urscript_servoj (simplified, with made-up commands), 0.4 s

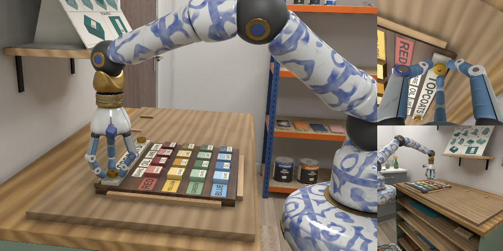R joints -25 47 -39 75 31 68 -7, 614 19 66, 0 1 -100, 98 -18 -1, 33, tips 0 -24 147, 21 12 146, -21 13 147. Torso joints 544. Base. Camera 338 812 418, 12 -95 -28, -99 -14 3
servoj([-0.4288, 0.8263, -0.6879, 1.3175, 0.5380, 1.1871, -0.1210])
rq_move(196)
set_thumb([0.000, -0.024, 0.147])
set_index([0.021, 0.012, 0.146])
set_middle([-0.021, 0.013, 0.147])
set_torso([0.544])
set_base([0.000, 0.000, 0.0000])

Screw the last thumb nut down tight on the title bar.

servoj([-0.3242, 0.7795, -0.4927, 1.3080, 0.3755, 1.1551, -0.9866])
rq_move(195)
set_thumb([0.000, -0.025, 0.147])
